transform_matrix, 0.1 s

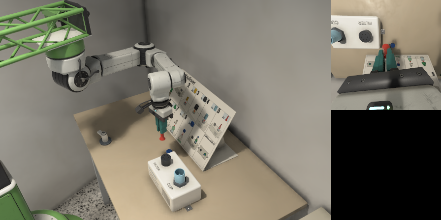R 535 -264 961, 0 1 -100, 7 100 1, 11. Base. Camera -74 -1001 1758, 53 61 -59, 73 -68 -5
matrix: -0.998 0.071 0.001 0.535 0.071 0.997 0.007 -0.264 0.000 0.007 -1.000 0.961; gripper: 0.011
base: 0.000 0.000 0.000

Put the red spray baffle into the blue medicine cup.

matrix: -0.990 0.140 0.001 0.514 0.140 0.990 -0.002 -0.315 -0.002 -0.001 -1.000 0.973; gripper: 0.000
